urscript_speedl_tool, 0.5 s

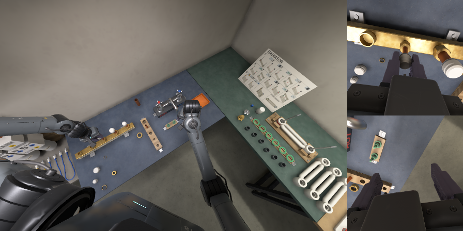R 82 713 237, 0 100 0, 93 0 -37, 94. L -504 807 155, 0 100 0, 85 0 53, 23. Base. Head 22 69. Camera 944, 0 93 36, 100 0 0

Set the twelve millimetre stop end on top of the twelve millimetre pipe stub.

speedl(in_tool([0.000, 0.000, 0.000, 0.00, 0.00, 0.00]), a=5) # right
rq_move(0) # right
speedl(in_tool([0.000, 0.000, 0.000, 0.00, 0.00, -0.02]), a=5) # left
rq_move(167) # left
set_base([0.000, 0.000, 0.000])
set_head([0.00, 0.00])
